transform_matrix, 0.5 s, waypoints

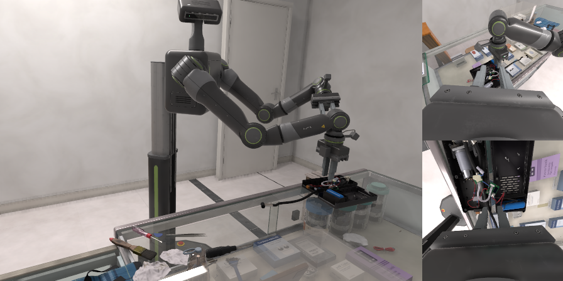R 653 -234 88, -1 6 -100, 61 -79 -5, 21. L 648 -61 282, 14 -87 -48, -99 -10 -11, 30. Camera 490 -1335 478, -24 93 -26, 96 26 4
right matrix: 0.792 0.611 -0.010 0.653 0.610 -0.790 0.055 -0.234 0.026 -0.050 -0.998 0.088; gripper: 0.021
left matrix: -0.051 -0.989 0.140 0.648 -0.486 -0.098 -0.868 -0.061 0.872 -0.112 -0.476 0.282; gripper: 0.030

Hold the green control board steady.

right matrix: 0.791 0.612 -0.001 0.641 0.612 -0.791 -0.003 -0.240 -0.003 0.001 -1.000 0.073
left matrix: -0.050 -0.989 0.141 0.648 -0.487 -0.099 -0.868 -0.061 0.872 -0.112 -0.476 0.283
